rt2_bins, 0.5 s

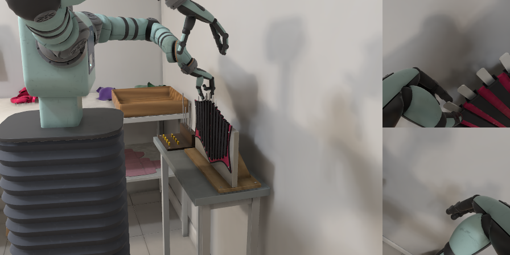R 359 -335 483, 0 0 -100, 100 0 0, 81, tips 13 -10 103, 18 89 104, 3 90 105. L 465 162 261, 9 0 -100, -97 -25 -9, 9, tips 13 -24 104, 13 -55 106, 6 -37 61. Base. Camera 201 -1249 581, 14 95 -29, 99 -15 0

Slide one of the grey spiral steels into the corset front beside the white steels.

0 128 128 128 128 128 128 0 128 128 128 128 128 128 128 128 128 128 131 148 128 128 128 225 128 128 128 128 128 128 128 128 129 128 128 128
